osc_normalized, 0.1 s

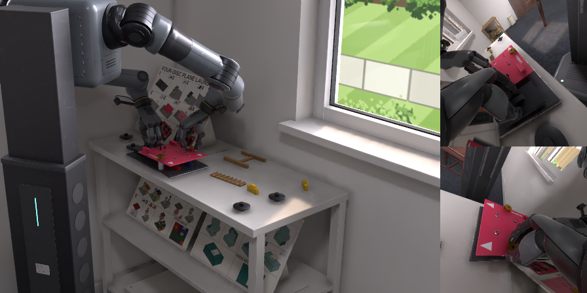R 451 -227 67, -1 0 -100, -50 87 1, 18, tips 17 30 123, 25 64 124, 6 65 125, -14 43 57. L 482 -45 48, 0 0 -100, 52 86 0, 32, tips 17 -23 123, 26 -71 125, 6 -71 124, -13 -40 67. Base. Camera -1542 -1036 849, 89 31 -34, 33 -94 0

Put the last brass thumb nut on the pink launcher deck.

[0.000, 0.000, 0.000, 0.000, 0.000, 0.000, 0.93, 0.000, 0.000, 0.000, 0.000, 0.000, 0.000, 0.000, 0.000, 0.000, 0.000, 0.000, 0.000, 0.000, 0.000, 0.000, 0.000, 0.000, 0.000, 0.52, 0.000, -0.013, 0.000, -0.003, 0.023, -0.001, 0.000, 0.016, -0.001, 0.000, 0.000, 0.000, 0.000, 0.000, 0.000]
